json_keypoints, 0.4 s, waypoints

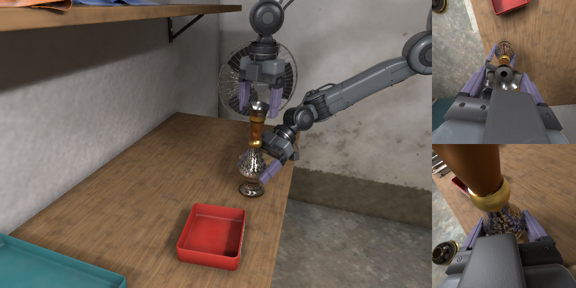R 473 -93 67, 53 63 -57, 76 -65 0, 79. L 472 -95 252, 0 0 -100, 91 -42 0, 76. Base. Camera 420 575 488, 21 -87 -45, -97 -24 1
{"right": {"points": [410.1, -167.7, 136.2, 435.6, -60.7, 67.3, 511.2, -124.6, 67.1]}, "left": {"points": [472.3, -95.1, 371.8, 515.5, -114.8, 251.5, 428.4, -74.4, 252.0]}, "base": [0.0, 0.0, 0.000]}

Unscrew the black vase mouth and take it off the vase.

{"right": {"points": [410.4, -167.5, 136.2, 439.9, -63.8, 67.2, 507.9, -121.5, 67.2]}, "left": {"points": [472.0, -94.4, 371.0, 497.5, -105.1, 251.0, 446.2, -82.7, 251.1]}, "base": [-0.1, -0.1, 0.000]}
